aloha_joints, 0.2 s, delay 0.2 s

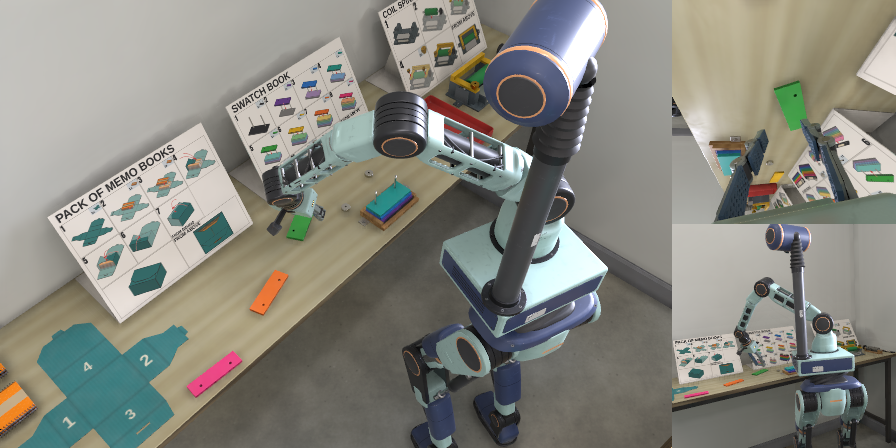R joints -74 51 -22 94 -20 46 117, 422 346 78, 38 -36 -85, 69 72 0, 59. Torso joints 384. Base. Camera -588 758 1292, 59 -29 -76, -45 -89 -1
[-1.284, 0.882, -0.390, 1.648, -0.346, 0.799, 2.036, 0.43, 0.384, 0.000, 0.000, 0.000]

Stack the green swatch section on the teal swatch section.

[-1.311, 0.947, -0.395, 1.563, -0.366, 0.830, 2.041, 0.43, 0.384, 0.000, 0.000, 0.000]
